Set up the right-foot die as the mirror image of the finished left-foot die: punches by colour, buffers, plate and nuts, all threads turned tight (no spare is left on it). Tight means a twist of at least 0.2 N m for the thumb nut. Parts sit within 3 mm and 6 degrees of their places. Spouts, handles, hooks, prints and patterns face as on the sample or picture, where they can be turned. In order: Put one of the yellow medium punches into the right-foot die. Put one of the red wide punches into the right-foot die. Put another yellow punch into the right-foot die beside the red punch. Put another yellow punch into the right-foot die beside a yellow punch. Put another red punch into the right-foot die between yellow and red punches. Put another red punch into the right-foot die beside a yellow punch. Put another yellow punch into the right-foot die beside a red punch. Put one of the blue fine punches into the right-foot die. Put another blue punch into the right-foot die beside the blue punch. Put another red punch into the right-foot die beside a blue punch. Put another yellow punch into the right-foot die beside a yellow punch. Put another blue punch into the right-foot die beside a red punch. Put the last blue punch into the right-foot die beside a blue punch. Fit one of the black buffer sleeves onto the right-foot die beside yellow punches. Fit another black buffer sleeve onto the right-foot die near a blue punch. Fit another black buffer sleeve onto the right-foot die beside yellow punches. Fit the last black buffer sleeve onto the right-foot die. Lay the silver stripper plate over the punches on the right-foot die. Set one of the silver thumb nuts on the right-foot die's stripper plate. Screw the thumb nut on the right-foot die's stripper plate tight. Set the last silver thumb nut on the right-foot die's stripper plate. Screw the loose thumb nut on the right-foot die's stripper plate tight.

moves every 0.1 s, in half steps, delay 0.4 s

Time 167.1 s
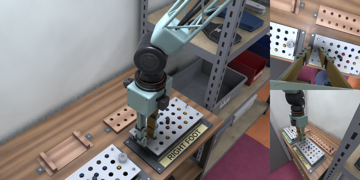C542 R512688401500600500561500579037e585512385

R500500500500500500500
hold
hold
hold
R500500500500502500492
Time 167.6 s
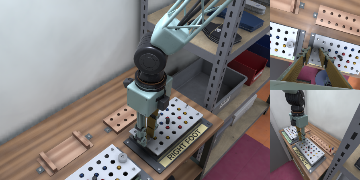C542 R512688401500600500562500578028e585512385

R500500500500516500500
R500500500500532500500
R500500500500554500504
R500500500500572500500
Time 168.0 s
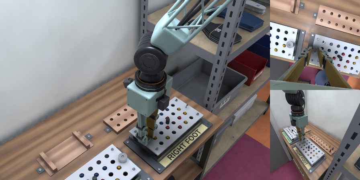C542 R512688401500600500562500578027e585512385

R500500500500580500500
R500498500500580500500
R500498500500580500500
R500498500500582500500
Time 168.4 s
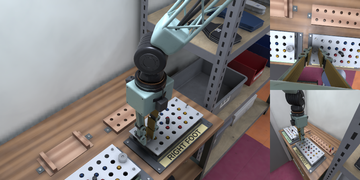C542 R512688401500600500587500550028e585512385

R500498500500582500500
R500498500500580500500
R500498500500580500500
R501498502500582500500
